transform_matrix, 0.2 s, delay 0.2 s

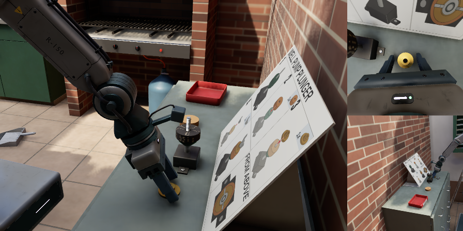R 501 152 19, 44 15 -89, 33 -95 0, 61. Camera 656 -344 432, -27 86 -44, 95 30 2
matrix: 0.839 0.325 0.437 0.501 0.287 -0.946 0.153 0.152 0.463 -0.002 -0.887 0.019; gripper: 0.061

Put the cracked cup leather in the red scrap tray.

matrix: 0.839 0.326 0.436 0.500 0.288 -0.945 0.152 0.152 0.462 -0.002 -0.887 0.025; gripper: 0.070
